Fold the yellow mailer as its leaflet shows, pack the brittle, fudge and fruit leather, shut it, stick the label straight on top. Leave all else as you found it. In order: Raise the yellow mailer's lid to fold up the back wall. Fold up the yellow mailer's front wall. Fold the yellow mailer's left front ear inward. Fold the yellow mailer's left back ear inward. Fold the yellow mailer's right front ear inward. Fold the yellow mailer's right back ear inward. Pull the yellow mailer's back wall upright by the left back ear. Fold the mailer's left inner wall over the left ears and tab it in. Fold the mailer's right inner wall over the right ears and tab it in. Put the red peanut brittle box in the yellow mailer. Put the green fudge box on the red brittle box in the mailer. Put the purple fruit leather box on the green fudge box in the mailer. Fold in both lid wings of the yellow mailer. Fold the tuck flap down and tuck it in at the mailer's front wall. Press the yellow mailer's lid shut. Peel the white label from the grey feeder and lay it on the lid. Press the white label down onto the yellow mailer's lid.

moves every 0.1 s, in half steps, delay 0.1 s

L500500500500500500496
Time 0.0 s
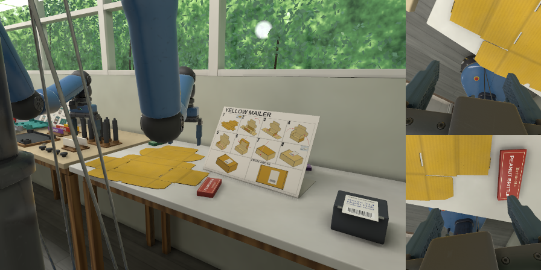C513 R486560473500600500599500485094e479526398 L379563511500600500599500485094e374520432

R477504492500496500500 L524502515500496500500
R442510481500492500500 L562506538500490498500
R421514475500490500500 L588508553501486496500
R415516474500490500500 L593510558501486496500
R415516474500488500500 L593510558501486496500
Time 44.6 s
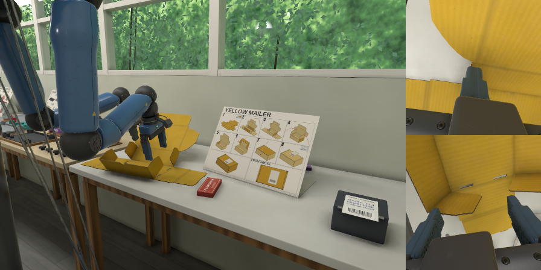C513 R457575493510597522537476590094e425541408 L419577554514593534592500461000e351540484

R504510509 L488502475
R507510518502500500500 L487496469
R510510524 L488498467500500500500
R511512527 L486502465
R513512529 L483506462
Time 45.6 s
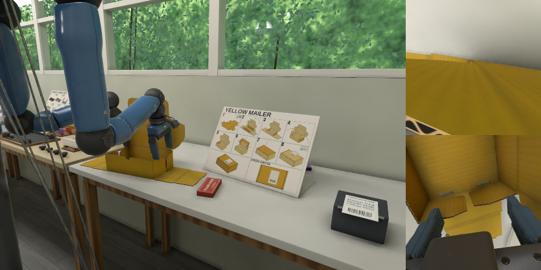C513 R461578503508598518538480590093e430541421 L412580539515592535592500461000e339541474

R502526502477500512493
R500522498484500507500
R499520496493500503500
R499518496498500502500 L500498498
L498486498
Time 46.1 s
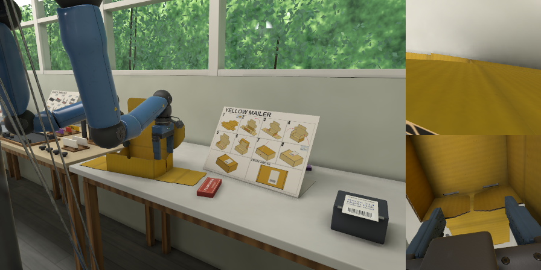C513 R461581505501600501538499592087e434540431 L412580538515593535592500461000e339541474

R499520496 L470486498493500503500
L432498495482500507500
L413512496478500510500
L410524504480500510500
L415532511482500509500
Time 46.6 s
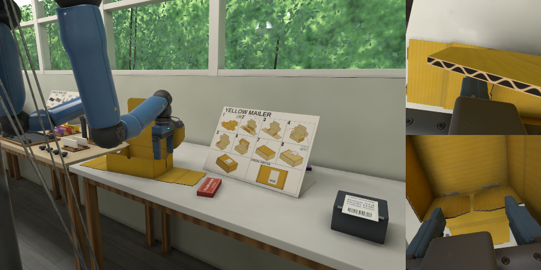C513 R461581505501600501538499592087e434540431 L399579537511596524592500461000e335541471

L419538518482500507500
L421542522482500509500
L422542524484500509500
L425542529484500507500
L427540531484500507500
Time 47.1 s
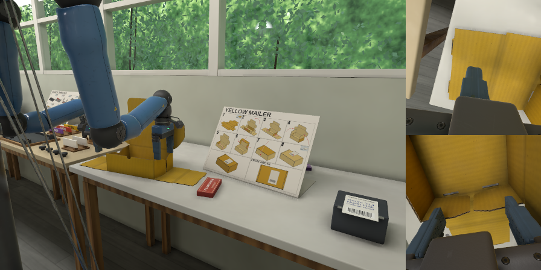C513 R461581505501600501538499592087e434540431 L376590541504600507592499461000e334541468

L451526521491500506500
L484508509
hold
hold
hold
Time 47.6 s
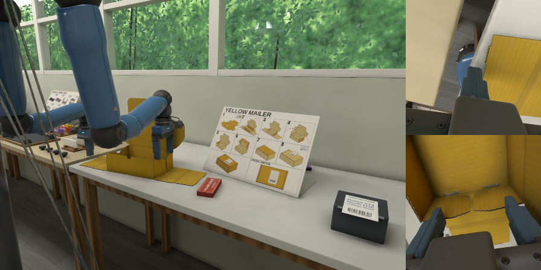C513 R461581505501600501538499592087e434540431 L365595545501600500592499461000e336541471

L502502502
L502506500
L501518496500498502500
L501526494
L505524497500498500500
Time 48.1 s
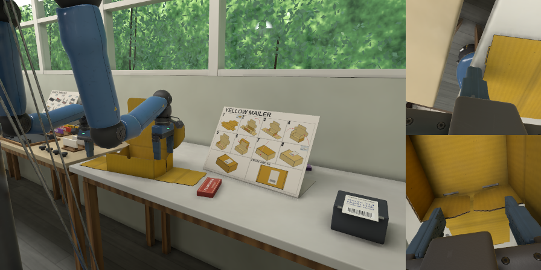C513 R461581505501600501538499592087e434540431 L365597545500600500592500462000e336541471

L509518498
L515508495
L521506494
L517502495
L511494498
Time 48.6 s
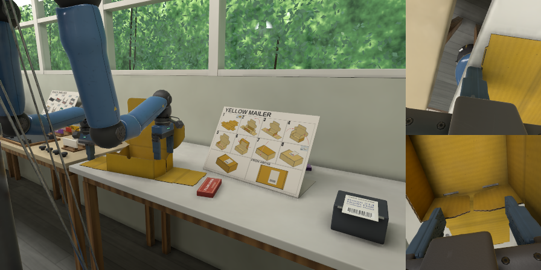C513 R461581505501600501538499592087e434540431 L367600543499600500593501463000e336541470

L513480496
L517464495499500496500
L521456494496502491500
L528456491493502482500
L539466487489502473500
